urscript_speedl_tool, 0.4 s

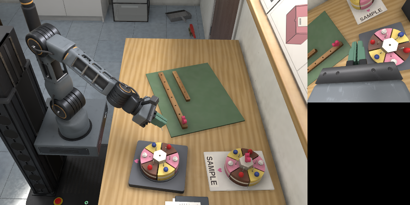R 29 852 724, 80 57 -19, -25 3 -97, 1. Base. Camera 1002, 0 72 70, 100 0 0

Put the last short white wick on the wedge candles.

speedl(in_tool([-0.032, 0.207, -0.012, -0.03, -0.37, -0.06]), a=5)
rq_move(255)
set_base([0.000, 0.000, 0.000])
